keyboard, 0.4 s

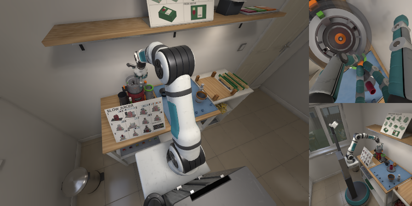R -117 563 725, -13 92 38, 92 -3 38, 13, tips 0 -14 146, 100 -33 140, 8 12 146, -10 12 146, -89 -29 145. Base. Head -20 52. Camera 856, 0 79 62, 100 0 0

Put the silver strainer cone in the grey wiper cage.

> d58 r2 s3 k2 l1 x1 thumb 0 0 1 index 9 -3 -8 middle 1 1 0 ring 2 -1 0 little -18 -6 -12
